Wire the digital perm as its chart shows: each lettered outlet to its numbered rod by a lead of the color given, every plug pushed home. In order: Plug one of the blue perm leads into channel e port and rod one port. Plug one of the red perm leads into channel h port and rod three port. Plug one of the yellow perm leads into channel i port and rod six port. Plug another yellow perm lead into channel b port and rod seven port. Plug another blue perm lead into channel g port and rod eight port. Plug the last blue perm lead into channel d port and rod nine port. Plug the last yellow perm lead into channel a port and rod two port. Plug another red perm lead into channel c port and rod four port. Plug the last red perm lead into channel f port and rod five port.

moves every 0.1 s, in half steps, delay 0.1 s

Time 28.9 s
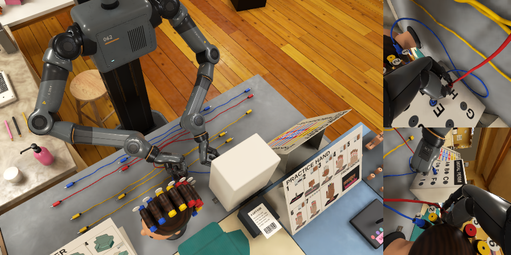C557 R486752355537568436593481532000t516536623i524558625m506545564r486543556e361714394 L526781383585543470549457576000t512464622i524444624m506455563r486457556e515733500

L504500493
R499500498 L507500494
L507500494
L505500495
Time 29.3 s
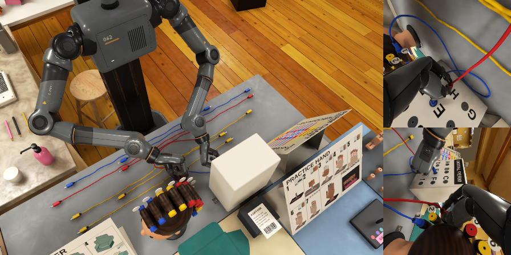C557 R487752354537568437593480532000t516536623i524558624m506545564r486543556e361714394 L527781381585543470549457576000t512464622i524444624m506455563r486457556e515733499

hold
hold
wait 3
R501502496
hold
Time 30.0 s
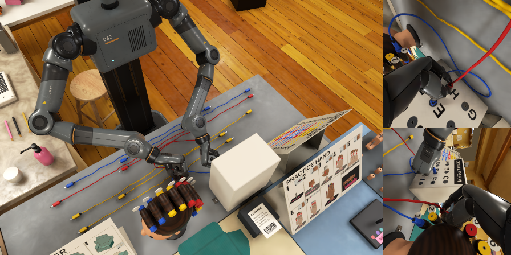C557 R486752354537568437593480532000t516536623i524558624m506545564r486543556e361714394 L527781381585543470549457576000t512464622i524444624m506455563r486457556e515733498

hold
hold
R502502491t508522492i498477489 L505502495
R505502486 L508502492
R508504483 L511502487
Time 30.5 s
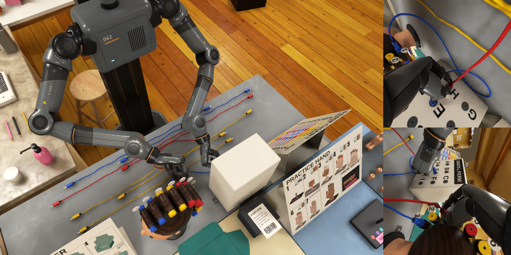C557 R487752354537568437592480533000t517536623i524558624m506545564r486543556e362714394 L528781381585543470549457576000t512464622i524444624m506455563r486457556e515733498

R508506483 L512504484
R507506481 L514504484
R510506477 L516504481
R512508474 L518506481
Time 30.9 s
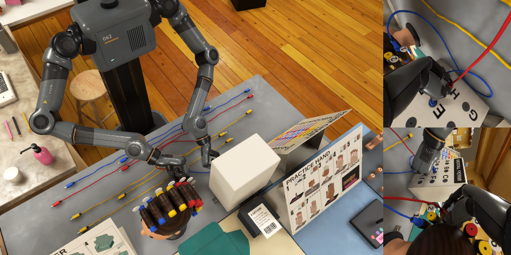C557 R488752352537568437592480533000t518535624i524557624m506545564r486543556e364713393 L528781379585543470549457576000t512464622i524445624m506455563r486457556e514732496

R510508477 L516506481
R506510478 L517504485
R507510480
R504508484 L512502491
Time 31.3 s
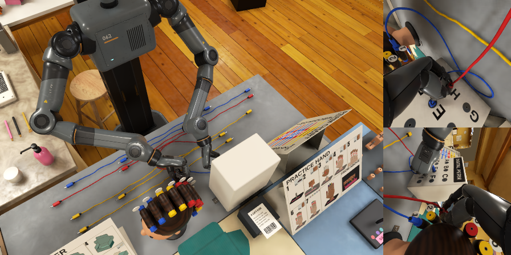C557 R488752352537568437592480533000t519534624i524557624m506545564r486543556e364713393 L529781378585543470549457576000t512465622i524446624m506455563r486457556e514732495

R500508492 L507500496e507494504
Rt504524490i498479490 L507500496e507492502
L507500496
hold
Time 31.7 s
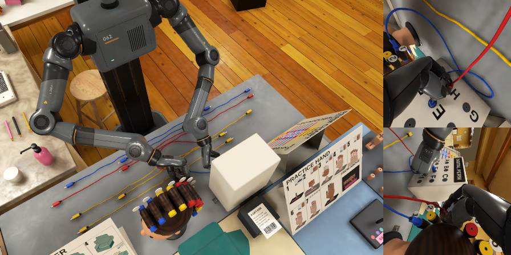C557 R488752352537568437592480533000t518535624i524557624m506545564r486543556e363713393 L529781379585543470549457576000t512465622i524445624m506455563r486457556e515731496

R501506489
R502506491
R499502496 L502500499
R498500501t504518494i498484493 L497500505i498520490
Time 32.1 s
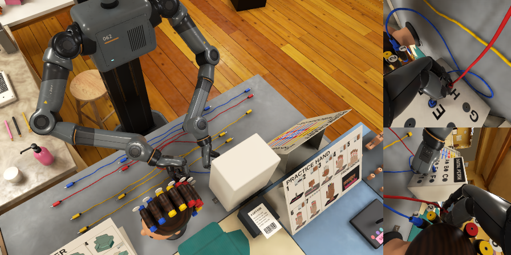C557 R488752352537568437592480533000t517535623i524557624m506545564r486543556e363713393 L529781379585543470549457576000t512465622i524446624m506455563r486457556e515731496

R498500501t502506498i500494498 Lt507484495i499514494m500501503r500501502
Rt500499500i500501500 L498500501t506496499i500502498m500502507r500503506
Rt500499500i500501500 L498500501t505504501i500494501m500501507r500501507
R497498503t500498500i500501500 L495498503t506505501i501493501m500500507r500502507
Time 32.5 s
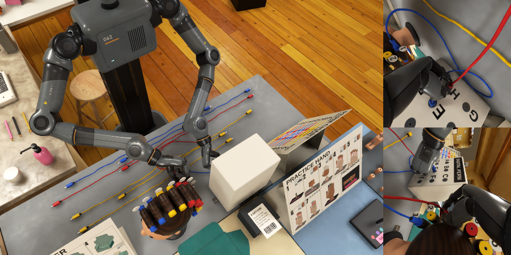C557 R488752352537568436593480532002t517534624i525559625m506545564r486543556e363713393 L529781379585543470549457576000t512465622i524443624m506457568r487459560e515732496

R490484517t501498500i500501500 L474488511t505505501i501494501m500499508r500501505
R482464534499502498500t501498500 L454470521498498501500t503504501i500494501m500499508
R478438549499514498500t500494500i500505500m500499504r500499503e473500507 L452436536490486503500t501505500i501492500
R473424555499528496500m500500506r500499505 L465408549483472505500t499503500i500495500m500500501
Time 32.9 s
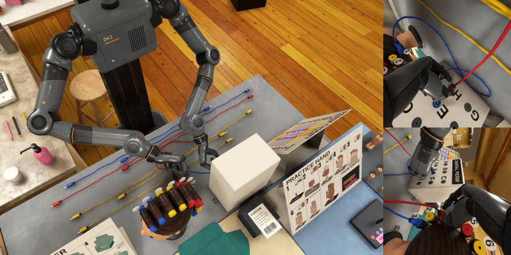C557 R485747357536568436593480531005t517531624i525560625m506545564r486543556e358713394 L522777382585543470548458577009t518471624i525436625m506456577r487460566e515733500

R457446540498540492500m500500506r500499505 L489398561475464509500i500499500m500500498
R435482519497546488500i500502500m500500506r500499505 L512406569470460512500i500502500m500500497
R413518500496550486500m500500505r500499505 L537434585466460513500
R400540491495550489500i500501500m500500504r500499504 L555464597466460513500
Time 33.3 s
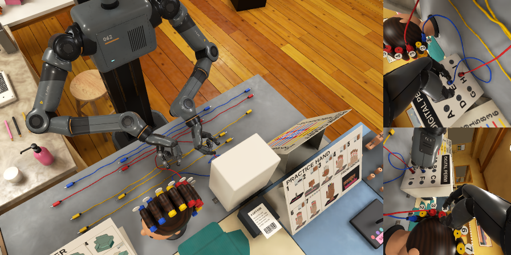C557 R474738363520565427596474503011t517527624i525565625m506544572r487541563e351723405 L521757397587546484529478593013t517474624i525433625m506456576r487460566e514737513

R400552491496550493500r500499503e459546573 L567488604470458510500e493502597
R407554492497550497500e471538563 L574500607473456507500e489498592
R418556489500550500500e491536552 L573510603477454506500
R424558487503552505500 L572516599481450505500
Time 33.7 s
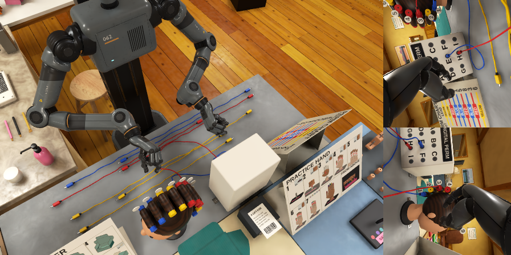C557 R455746361500563422591469474012t517527624i525566625m506544574r487540567e345730416 L534755417586551497504498600012t517474624i525434625m506456575r487460566e513737528

R430556487506552507500 L569520596483448505500
R435556488506550509500 L566524592486448504500
R439558487506550509500 L565528590486448504500
R441558487506550509500 L564534586486448504500e476508519
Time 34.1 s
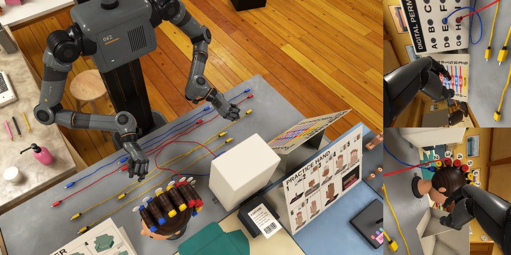C557 R437759359466565432574474438012t517527624i525566625m506544574r487540567e349739425 L550760440579557524463512592012t517474624i525434625m506456575r487460566e505738542

R444556484506548507500 L563538583486450504500e481506513
R450552482505542505500 L559540575486454502500e481506507
R460544484503532503500 L549538559488462501500
R472534487501524502500 L538532542490474503500
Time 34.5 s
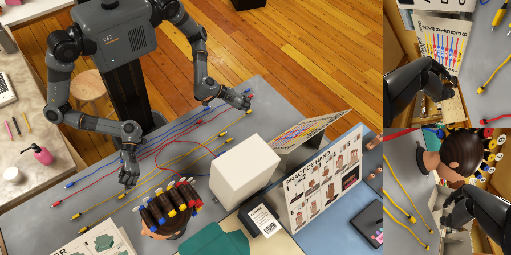C557 R426769356446566448554479418012t517527624i525566625m506544574r487540567e354742428 L561767456567562542436518575012t517474624i525434625m506456575r487460566e502739544

R483522490501516502500 L523524525492484502500
R490512494500508500500 L514514513496490501500
R497506497500504500500 L507508504
R498504499 L502504501500498500500
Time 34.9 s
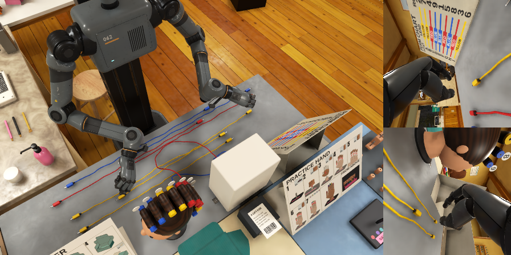C557 R421774354439565455543480412012t517527624i525566625m506544574r487540567e357743429 L567773463559565547426521564012t517474624i525434625m506456575r487460566e500740544

L501502502
hold
hold
hold
hold
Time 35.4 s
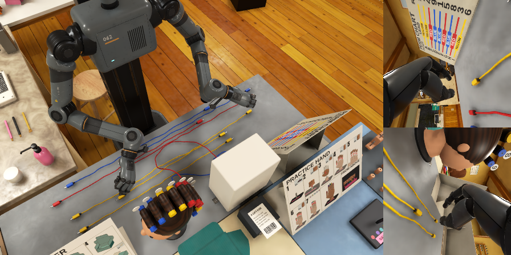C557 R421775354439565456542480412012t517527624i525566625m506544574r487540567e357743429 L567773463559565547426521563012t517474624i525434625m506456575r487460566e500740544

hold
R501500502
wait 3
R498526499500502500500 L501526496498500499500
R498554499 L500552494
R498572499500502500500e509504502 L500570492
R497574497500502500500e510502499 L500572492
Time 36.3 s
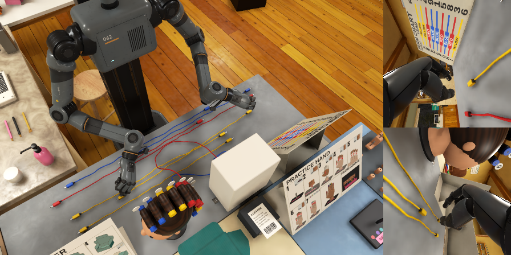C557 R421782354438565456542480411012t517527624i525566625m506544574r487540567e358744429 L567780462559565547426522563012t517474624i525434625m506456575r487460566e499742541

R498560499 L501560496
R498540501 L499542498
R500520500 L501520502
hold
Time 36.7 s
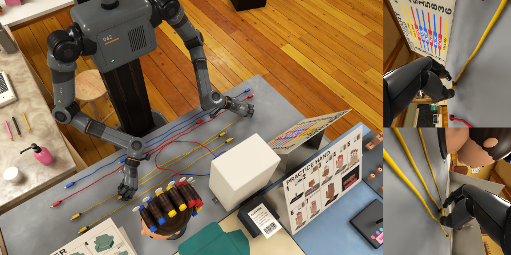C557 R420793354438565457541480411012t517527624i525566625m506544574r487540567e360744430 L567791461559565547426522563012t517474624i525434625m506456575r487460566e498743539

L500500500
hold
Rt502500500
L500502500
Rt503500500 L500504500
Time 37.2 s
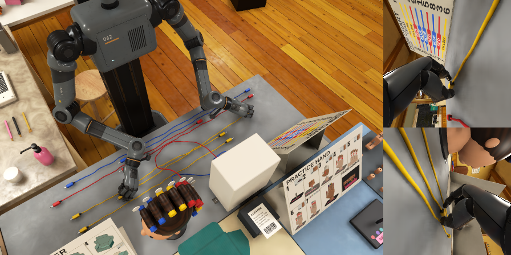C557 R420793354438565457541480411012t515527623i525566625m506544574r487540567e360745430 L567792461559566547426522563012t517474624i525434625m506456575r487460566e498743539

hold
L500504500
Rt503499501
hold
Rt502502500i500498500 Lt502498500i500504500
Rt501505500i499496500 L502500499t501496500i499506500
R498502501500498500500i500496500 L504500499500498500500i499506500
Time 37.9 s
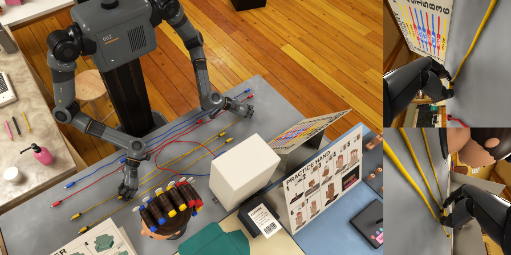C557 R420793354438565457541480411011t516527624i525565625m506544574r487540567e360745430 L567792461559566547426522563010t516473623i525436625m506456575r487460566e498743539

R499500498t501505500i499495500 Lt501496500i499506500
R499500498500502500500t501505500i499495500 Lt501496500i500506499
Rt501505500i499495500 L499498498500502500500t501496500i500507499
R500498500t501505500i500495500 L500496500t501500500i500503499
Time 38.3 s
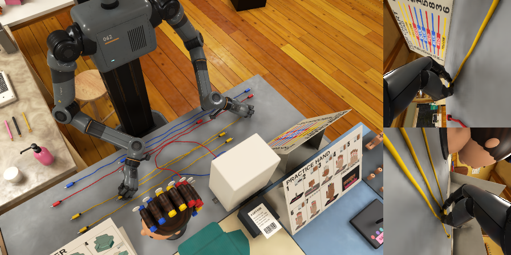C557 R420793354438565457541480411004t516532624i525560625m506544574r487540567e360745430 L568792461559566547425522562003t516468623i524442625m506456575r487460566e498743538

R500486500500498500500t501504499i499496499 L500484500500502500500t501492497i499509496m500501498r500500499
R501474502500496500500t502514496i499486495m500500498r500500498 L495468497500504500500t502483494i499516493m500500497r500500497
R505460505500488500500t503522492i498478490m500500497r500500497 L482452488500514500500t501486496i499512495m500500497e511488524
R510450508500480500500t504524490i498476488 L467440476502526499500t502491498i499509497m500500497r500500497
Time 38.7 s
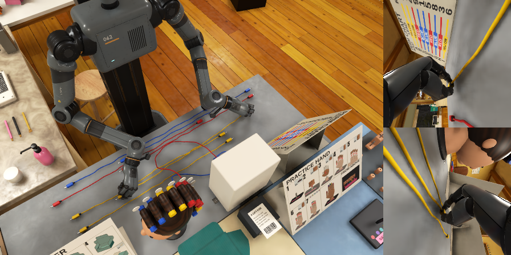C557 R420791354438565456542480411000t516534624i524558625m506544574r487540566e359744430 L567789461560566546427522564001t516467623i524444624m506456573r487460565e498742540

R523434508500470500500t505524491m500500497r500500497 L444438453504536499500m500500497r500500497
R536422509500462500500m500500497r500500497e456474483 L422444434504540501500m500500497r500500497
R543414507500456500500m500500497r500500497e458468474 L414448424504542501500t504489496i499512495m500500497r500500497
R547414504502454499500m500500497r500500497 L412452420504544501500t503490497i499510496m500500497r500500497
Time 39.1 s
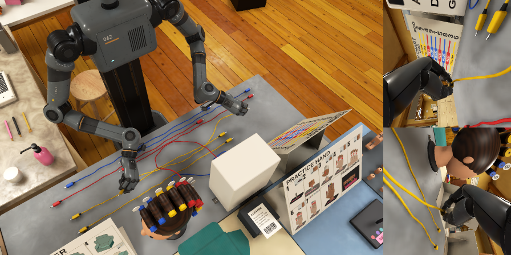C557 R426777355449565444559480422000t512536623i524556625m506544570r487540562e351741428 L557776451569565532444520580001t515467623i524444625m506456570r487460561e500740545

R549414504502454499500 L412456420506544500500t503489496i499512495m500500497
R551414505502454499500t509523491m500500497r500501497 L411458420504544501500t504486496i499514494m500500497r500499498e518500475
R551414505502454499500 L408462419504544501500t504484495i499516493m500500497
R550416503500454500500m500500497r500501498e480454456 L410468418504544501500t504482494i498518492r500499499
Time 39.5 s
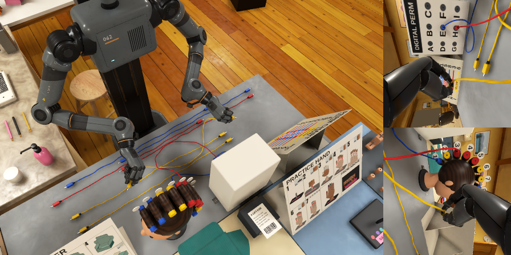C557 R438757356473566430585481450000t512537623i524556625m506544566r487541558e343732419 L535765431577564507477517596000t515467623i524444625m506456565r487459558e504740539

R552416503499454498500e485450450 L410474416504546501500t504480493i498520491m500499498r500499499
R554418502501454498500e491446449 L410480416504546501500t505479493i498521490r500499499
R556422502502456499500t509523491m500501499r500501499 L413490413504546501500r500499499
R558424499502456499500 L422504409505546503500t507479492r500499499
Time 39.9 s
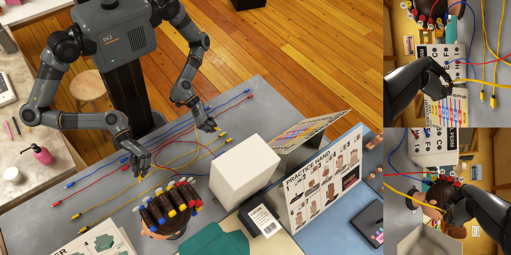C557 R449741357495567426595481477000t512537623i524556625m506544564r487541557e341724411 L518760415576563487506513599000t514466623i524445625m506455563r487458557e506741531

R558438493502454499500 L447532402505548503500
R556452485502454499500 L478556400504550501500
R550474476504460499500 L506572407505546503500
R537492469504468499500 L526572419503542503500
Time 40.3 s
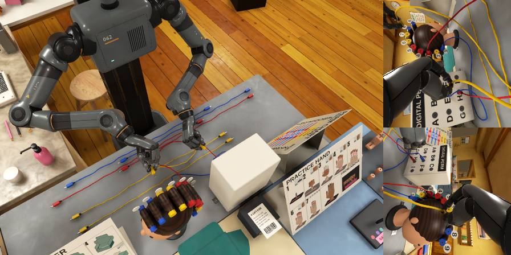C557 R462728356519567428598482509000t512536623i524556625m506545563r486542556e343710400 L505766393568564464540509591000t514466622i524445625m506455563r486457556e510740517

R525504471502476499500t510523491i498477489 L534558435501534504500
R516508475502482499500 L533542454501526502500
R507508481499488498500 L526524472501516502500
R503504489499494498500 L519512485501508502500
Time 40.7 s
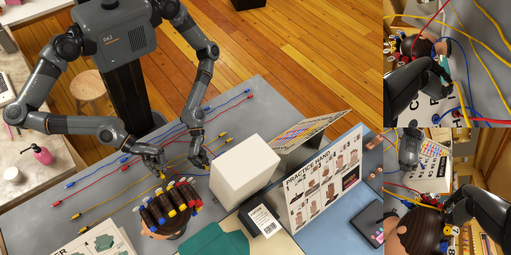C557 R469728349533568435594481529000t513536623i524557625m506545563r486542556e345701395 L510779377556565449563507578000t514466622i524445625m506455563r486457556e517733506

R501504496 L511506493501504502500t507483494i498518491
R501500498500498500500 L506504498t507489497i499512495
L504502499t507492498i499509496
R499500498 L502500499500500500500
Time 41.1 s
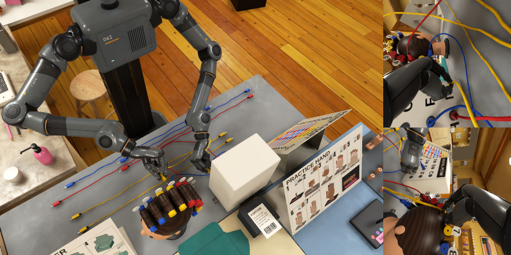C557 R470729348535568436593481531000t514536623i524557625m506545563r486542556e345700394 L512780376554566447565508576000t516466623i524444625m506455563r486457556e518732505

Lt504491497
Lt502491497
hold
hold
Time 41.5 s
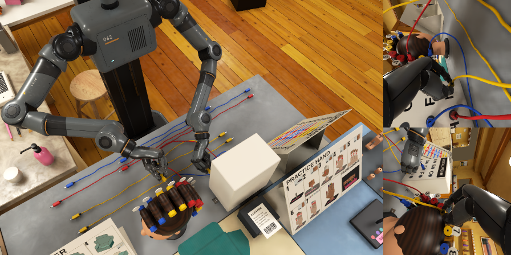C557 R470729348535568436593481531000t514536623i524557625m506545563r486542556e345700394 L512780376554566447565507576002t518468623i524444625m506455563r486457556e518732505

hold
R504500499500504500500 L501496496502518501500
R508498498500508500500t510523491 L503494495502530501500
R509498496 L511494495502522501500t502489497i499511496
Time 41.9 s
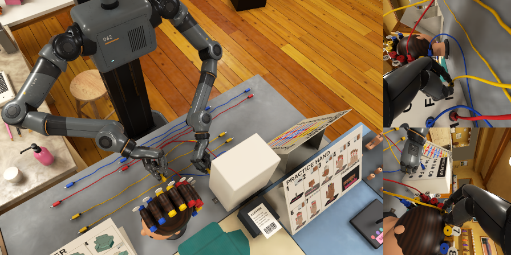C557 R470729348534568435594481529000t514536623i524557625m506545563r486542556e346702394 L512779375549566444571507570002t518468623i524444624m506455563r486457556e523726503

R509498494 L507500496t502490498i499509497
R505498495 L504498493500502500500
R502500493500502500500 L502500493
R502500493 L504500493i499510496
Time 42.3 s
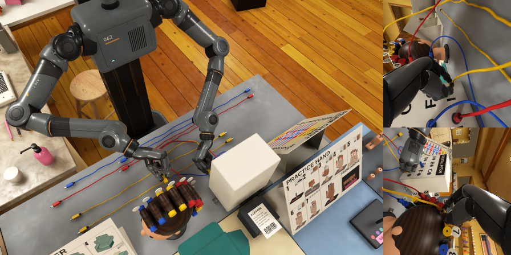C557 R471729347533568434594481528000t516536623i524557625m506545563r486542556e348703394 L513779373545567441575507565001t517467623i524443625m506455563r486457556e525724501

R505500495 L505500495t502491497
R507500494 L506500492t502490497i499511496
R506500490 L508500492t502487496i499513495
R504502491 L508500492t502484495i499515494
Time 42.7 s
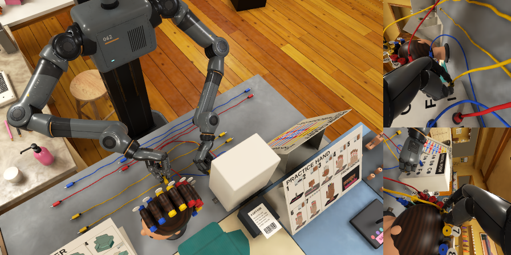C557 R472728346532568434594481527000t516536623i524557625m506545563r486542556e349703393 L513780373545567441575507565001t518467623i524444625m506455563r486457556e525723500

Lt502486496i499513495
Lt503484495i499514494
Lt503487496i499513495
Lt503491497i499509496
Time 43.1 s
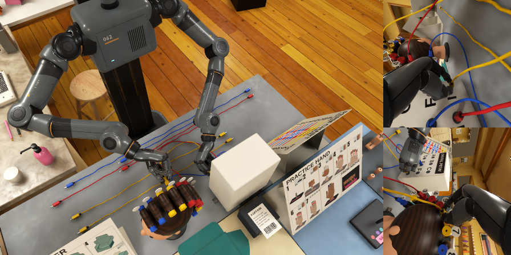C557 R473728345533568434594481527000t516536623i524557625m506545563r486542556e350703393 L514779372545567441575507565001t516467623i524444625m506455563r486457556e525723500

hold
L499502498
L499502496
L499500498
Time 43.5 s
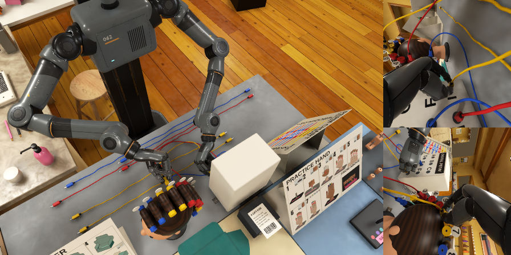C557 R473728345533568434594481527000t516536623i524557625m506545563r486542556e349703393 L514780372545567441575507565001t516467623i524444624m506455563r486457556e525723500

Rt506523491
hold
hold
hold
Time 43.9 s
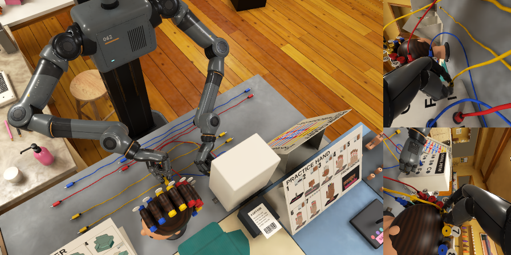C557 R473728345533568434594481527000t515536623i524557625m506545563r486542556e349703393 L514780372545567441575507565001t516467623i524444624m506455563r486457556e525723499

hold
hold
L501502498
L505502495
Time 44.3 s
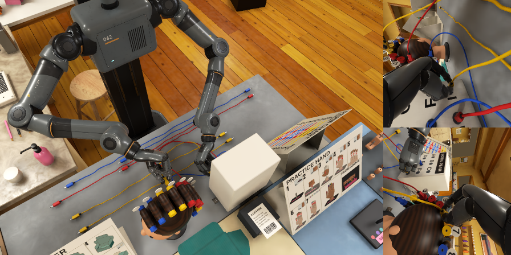C557 R473729345533568434594481527000t515536623i524557625m506545563r486542556e350703393 L514780372545567441575507565001t516467623i524444624m506455563r486457556e525723499

hold
Lt502489497i499510497
Lt502487496i499512495
Lt502485495i499514494
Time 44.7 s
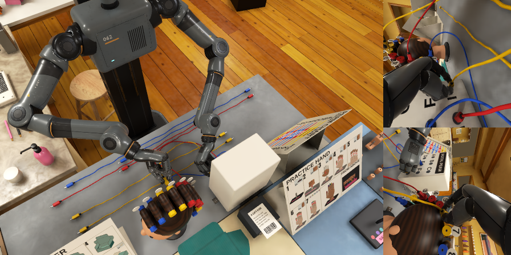C557 R473729345533568434594481527000t515536623i524557625m506545563r486542556e350703393 L515780371545567441575507565001t517467623i524444625m506455563r486457556e525723499

Lt503481494i499518492
R501502496 L507502494t504479492i499519491
R504502493 L510502491t504478492i498520490
R507504488 L511502487500500500500
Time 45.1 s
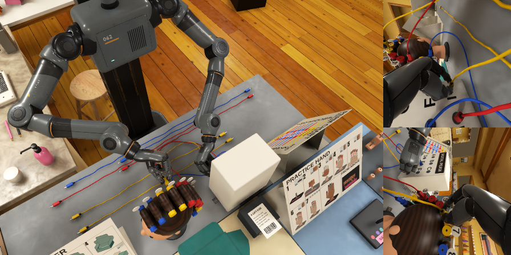C557 R473729345533568434594481527000t515536623i524557625m506545563r486542556e350703393 L515780371545567441575507565000t516466623i524445624m506455563r486457556e525723499

R508504483 L514504482
R509504481 L517504479
R513506478 L519504478
R512508476 L519504478
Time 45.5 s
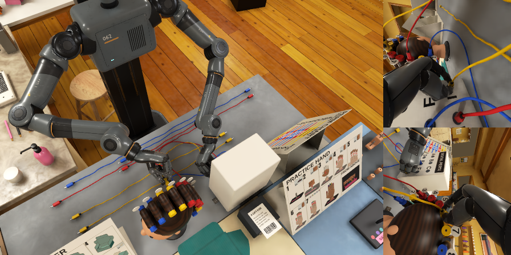C557 R474728343533568434594481527000t515536623i524557625m506545563r486542556e352702392 L516780370545567441576507565000t516466623i524445624m506455563r486457556e525722496

R512508476 L521506478
hold
hold
R505508486 L515504486
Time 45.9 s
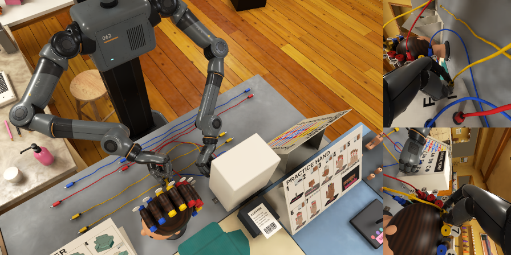C557 R474728343533568434594481527000t515535623i524556625m506545563r486542556e352702392 L516780369545567441576507565000t516467623i524445624m506455563r486457556e524722495

R502506491 L510502491
R502506493 L510502491
L510502491
hold
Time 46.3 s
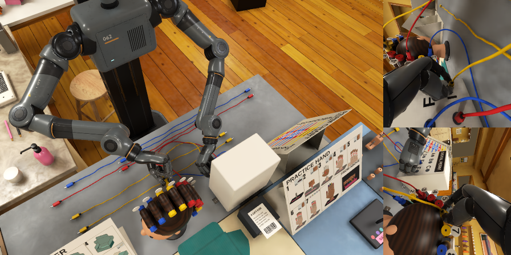C557 R474728343533568434594481527000t515536623i524557625m506545563r486542556e351702392 L516780369545567441575507565000t516467623i524445624m506455563r486457556e525722496

hold
R499504498 L503502497
R497502505t505518494i498482492 L499500502t503484495i499516493
R499500504t502506499i499494498 L499500502t501495499i499506498
R501500502t501499500i500501500 Lt501500500i500499500
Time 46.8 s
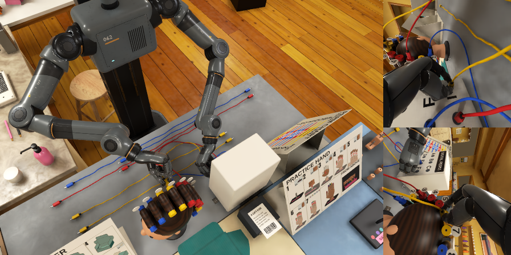C557 R474729343532568434594481527000t514535623i524557625m506545563r486542556e351702392 L516780370545567441575507565000t515467623i524445624m506455563r486457556e525723497

Rt501499500 Lt501501500i500499500
R497496505t501498500i500502500 L497498503t501502500i500499500
R489482520t501498500i500502500 L486482518i500499500
R474466534500504500500 L476458535501496502500
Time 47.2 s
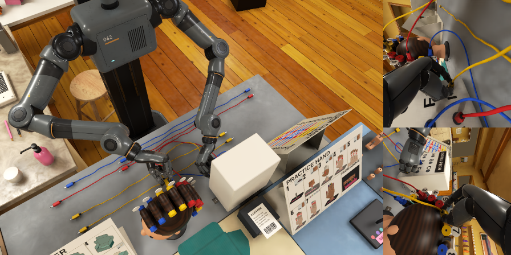C557 R473727345532568434594481527004t515532624i525560625m506545563r486542556e349702393 L514779371545567441575507565005t516470623i524442625m506455563r486457556e525722499

R438470531499516498500t501494500i501507500m500499504r500499503 L467428546498482501500t501505500i501493500m500501504r500501503e512498546
R403486515499530496500m500500506r500499505 L461406548496466499500t501504500m500500506r500502506e497514544
R384508493498538494500t501496500m500500506r500500506 L462396545496454499500t500503500i500494500m500500506r500502508e483526529
R382524477496540491500t501498500i500501500m500500506r500499506 L467396538496448499500i500497500m500500506r500501506
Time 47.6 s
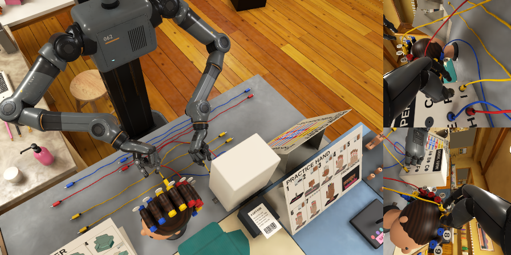C557 R458723349524567430597479513011t515528624i525566625m506545568r487541560e340702398 L509763380554566448563509577011t517473623i525436625m506455568r487459560e527723507

R385536471495542489500m500499505r500499505 L475402538496446499500m500500505r500500504
R386544468495544489500m500499504 L485412543496444499500m500501505r500500503
R390550467496546493500r500500502 L508440552496444499500
R395558464498548494500r500500501 L529470563496444499500
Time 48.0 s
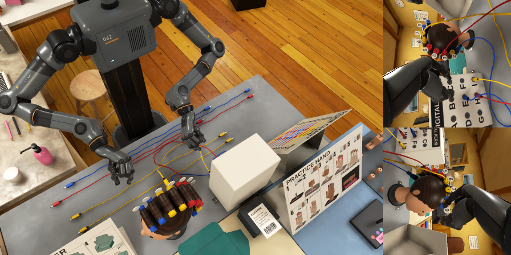C557 R433731343507564423595471484012t516527624i525566625m506544574r487540566e327711415 L505744390570565470529512595012t516473623i525434625m506456574r487460566e521729506

R403566462499550498500m500500501 L552502571495444497500e482520517
R413574459501552502500 L567526573495444497500e487518528
R423578458503552505500 L573542574496444499500e486518533
R431582458506552509500 L570550570498444499500
